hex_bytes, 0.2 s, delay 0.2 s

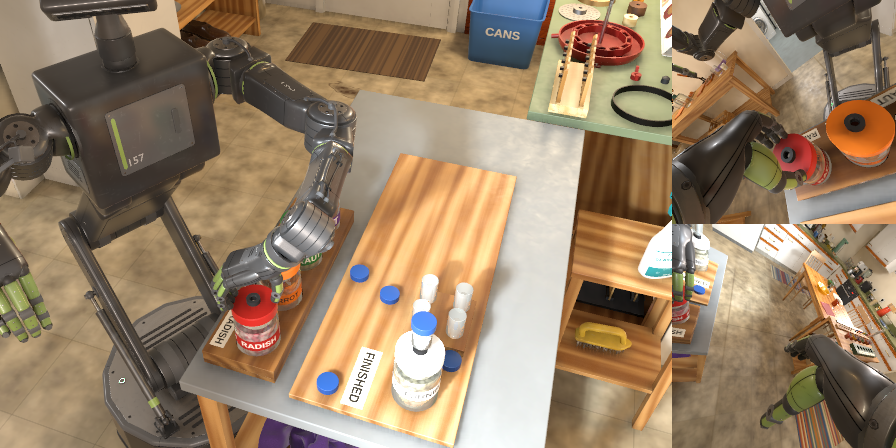R -447 709 611, 0 100 0, 65 0 -76, 96, tips 15 -12 123, 21 106 124, 4 106 125, -13 107 122, -28 104 102. L -146 843 734, -2 100 0, 98 2 -22, 57, tips 24 -10 124, 20 -82 126, 3 -81 124, -12 -78 121, -28 -81 109. Base. Camera 991, 0 68 74, 100 0 0

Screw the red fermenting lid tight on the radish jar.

7FD8118068008008000008008008008008008008008008008008008008008008007FD7F775980580B7DD5177EE82E8017F87EA7FF7FF7E57FB7FA7E880080F80F800800800800
